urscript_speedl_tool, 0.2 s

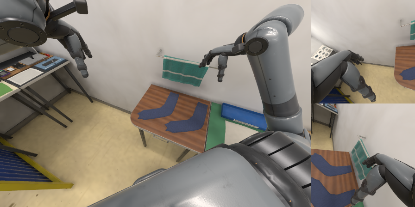R 250 279 406, 0 100 0, -36 0 93, 96, tips 17 -13 122, 29 106 123, 6 107 125, -18 107 121. L -233 186 316, 0 100 0, 36 0 -93, 96, tips 17 13 122, 29 -106 123, 6 -107 125, -18 -107 121. Base. Head -21 52. Camera 1464, 0 79 62, 100 0 0

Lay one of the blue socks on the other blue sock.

speedl(in_tool([0.000, 0.000, 0.000, 0.00, 0.00, 0.00]), a=5) # right
rq_move(0) # right
set_thumb([0.000, 0.000, 0.000]) # right
set_index([0.000, 0.000, 0.000]) # right
set_middle([0.000, 0.000, 0.000]) # right
set_ring([0.000, 0.000, 0.000]) # right
speedl(in_tool([0.000, 0.000, 0.000, 0.00, 0.00, 0.00]), a=5) # left
rq_move(0) # left
set_thumb([0.000, 0.000, 0.000]) # left
set_index([0.000, 0.000, 0.000]) # left
set_middle([0.000, 0.000, 0.000]) # left
set_ring([0.000, 0.000, 0.000]) # left
set_base([0.000, 0.000, -0.60])
set_head([0.00, 0.00])
